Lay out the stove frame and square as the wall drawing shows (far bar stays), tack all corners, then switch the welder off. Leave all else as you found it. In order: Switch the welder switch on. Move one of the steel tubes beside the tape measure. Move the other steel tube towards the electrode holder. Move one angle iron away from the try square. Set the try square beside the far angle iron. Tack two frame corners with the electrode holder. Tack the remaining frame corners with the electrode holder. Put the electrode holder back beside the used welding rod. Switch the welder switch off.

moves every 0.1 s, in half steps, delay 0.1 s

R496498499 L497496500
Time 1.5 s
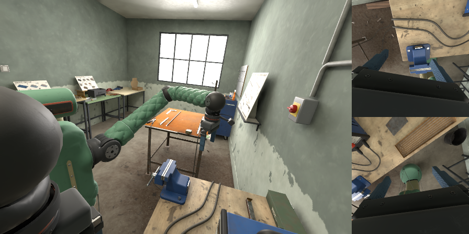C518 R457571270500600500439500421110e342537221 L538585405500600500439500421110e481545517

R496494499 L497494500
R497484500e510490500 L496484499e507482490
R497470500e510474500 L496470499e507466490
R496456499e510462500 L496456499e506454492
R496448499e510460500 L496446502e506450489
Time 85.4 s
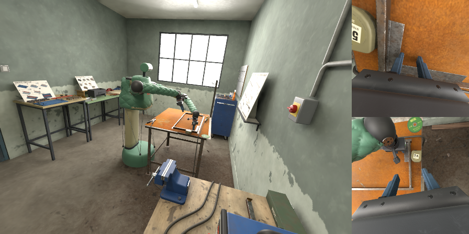C518 R529619666542591495488500401060e406547595 L569682678500600500529500596035e536600798

L506426522498498499500e508468509
L513422532501494498500
L529440551502482497500
L543460569502470497500
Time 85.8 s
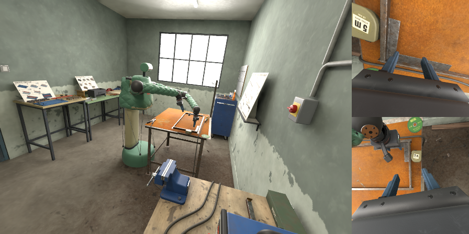C518 R529618667542591495488500401060e406546595 L572668683501600500526499597060e539593803

L554476582504464495500e510488547
L555484583503462492500e509492542
L552488581503462492500e506494542
L554488585503462492500e507496538
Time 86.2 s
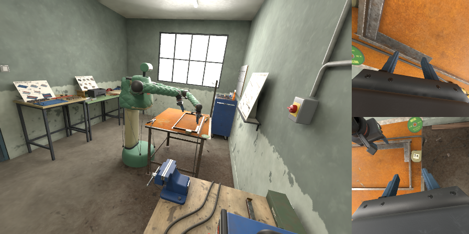C518 R530618666542591495488500401060e406547595 L583664698505600503501497600060e542589816

L554488585505462494500e504500535
L554488582504464495500e503502530
L555488583502462494500e502498534
L555488583503462492500e503498527
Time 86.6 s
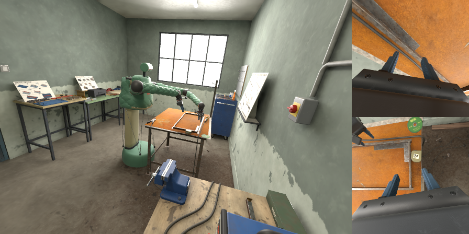C518 R529618666542591495488500401060e406547595 L595662715508599507473495596060e543586827

L552488581503462492500e501500526
L552488584505462494500e499500524
L552490584505462494500e499502522
L552488581503464492500e500502517
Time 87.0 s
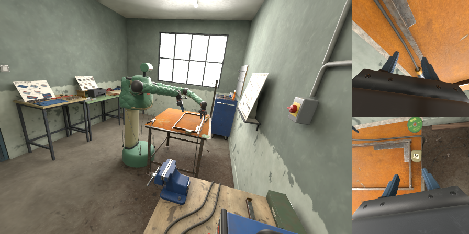C518 R529619666542591495488500401060e406547595 L606660732510599512448495585060e544584837

L554488585503462492500e498502519
L552486584503462492500
L554490585505462494500
L552486581505464494500
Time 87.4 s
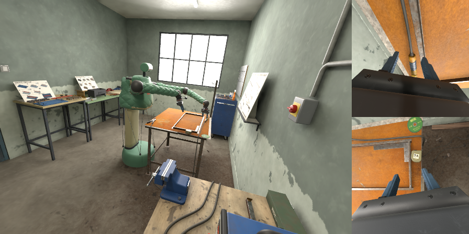C518 R529619667542591495488500401060e406547595 L618659749511598517426497567060e544582845

L549488579503464492500e501500498
L546490576503466492500
L534490558502474494500
L521494538502484497500
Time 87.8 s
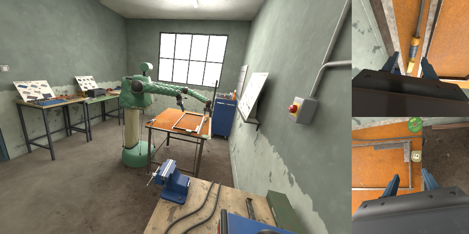C518 R529618666542591495488500401060e406546595 L629657764511597522412499547060e544581850

L512494521501492498500
L504496508
hold
hold
hold
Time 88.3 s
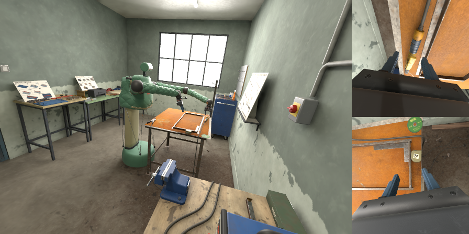C518 R529619666542591495488500401060e406546594 L631656767511597524409500542060e544581851

R505500531501496498540 L498518519490500503496
R511504563500492497540 L499540534482500507500
R518506593501488496540e579490528 L502562551477498511500
R522508611501486496527e589488534 L503568552474500511500
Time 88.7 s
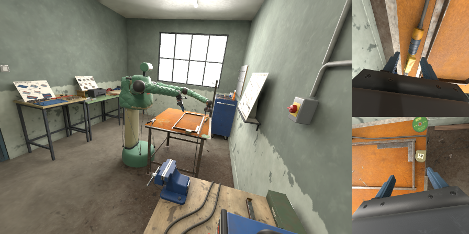C518 R531619674544590497491501400094e410546596 L631662772507598516409500542056e543584856

R521512615502484494500e595492540 L501564548476500509500
R521512613502484494500 L499552534481500506500
R519508612502486494500 L497544520489500504500
R521508615502486494500e601498555 L497540510
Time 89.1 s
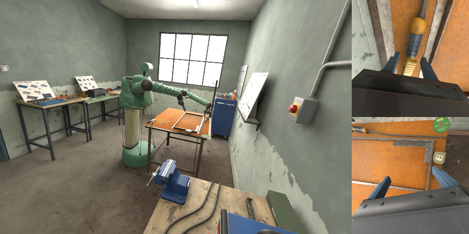C518 R537622698547588503502502400110e427543602 L632675780501600501409500542056e541593865

R521512613502484494500 L497534500
R521510613502484494500 L497530500498500499460
R519510612502486494500 L498516503498500499460
R520510614502486494500e592510568 L499502502500500500460
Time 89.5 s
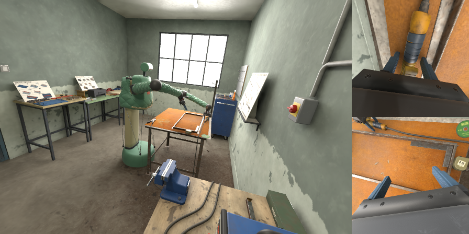C518 R542625722550586509513502401110e446543613 L632683781500600500409500542047e540599865

R521510613500484493500e588508570 L497496500500500500463
R521510613500484493500e585514573
R521510613502484494500e581520575
R519510612502486494500e575520573 L497492500
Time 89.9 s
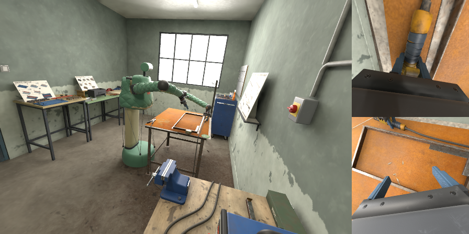C518 R547628745552584514524502403110e464543627 L632683781500600500409500542032e540599865

R519510612502486494500e573524576 L497476500e507494478
R518510610502486494500e569526578 L498454499
R518508610502484494500e565526580 L498436496
R517508612502484494500e560528580 L496432492500500497500
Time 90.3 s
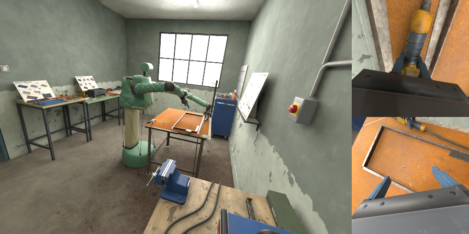C518 R552631769553582521534502406110e479546643 L633678781500600499409500542032e540596866

R520510614503484492500e558530586 L495432479497500490500
R521510610503486492500 L495436464492500484500
R519510612502486494500 L491444451488500479500
R518510610502484494500 L491450446487498478500
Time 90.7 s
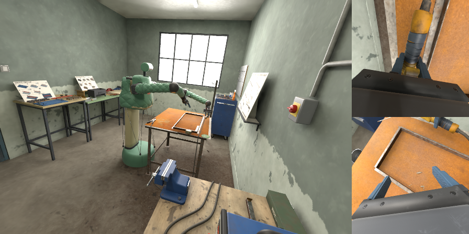C518 R558634793554580527544501410110e491549660 L632667776508600495410509542032e540591869

R517508605502486494500 L490452440488498476500
R515508594502488494500 L490452440488500476500
R512504574501490496500 L490454440488500476500
R507502550502492497500 L489458444487500478500e503500490
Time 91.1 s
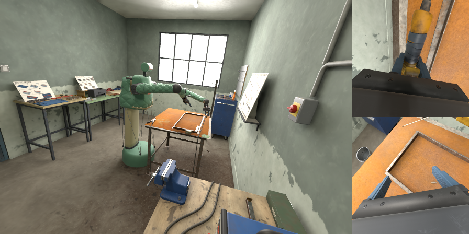C518 R562636814554577533553500415110e499554678 L630658764524596486412528539032e539589872

R503500527 L489456442486500475500e503498490
L491456446488500476500e504504485
L492462454489500482500e504504485
L492472467492498487500
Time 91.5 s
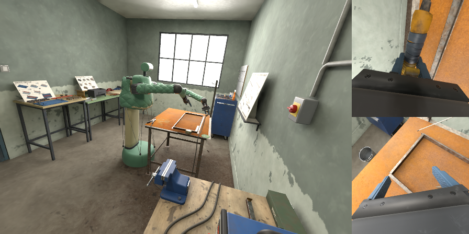C518 R563636819554577535555500416110e501556683 L629650753540589477418545536032e539587872

L495484484496498492500
hold
hold
hold
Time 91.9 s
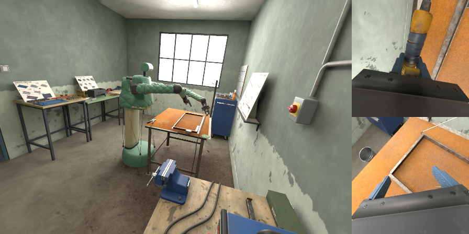C518 R563637819554577535555500416110e501556683 L628648750544586475420550533032e540587872

hold
hold
hold
R495496496 L496492499
